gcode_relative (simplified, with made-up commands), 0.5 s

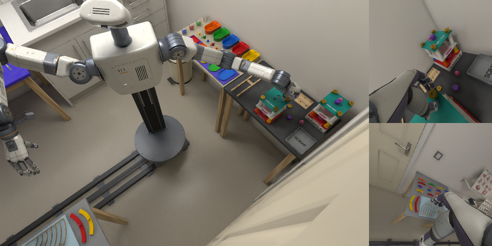R 390 -487 405, 0 0 -100, 100 0 0, 96, tips 15 -12 123, 21 106 124, 4 106 125, -13 107 122, -28 104 102. L 355 783 164, 1 0 -100, -3 -100 0, 33, tips 15 -23 124, 24 -70 125, 6 -71 125, -10 -40 65, -21 -39 57. Base. Camera 891 60 1276, -46 9 -88, 30 95 -6

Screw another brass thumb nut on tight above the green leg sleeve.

T2 G91 G1 X0.2 Y-1.3 Z0.7 A0.0 B0.1 C40.4 S21.1
T2 M100 (thumb) 0.7 -5.2 0.3
T2 M100 (index) -0.5 7.6 0.0
T2 M100 (middle) 0.0 6.4 0.5
T2 M100 (ring) 0.0 0.2 0.9
T2 M100 (little) -0.1 0.0 1.4
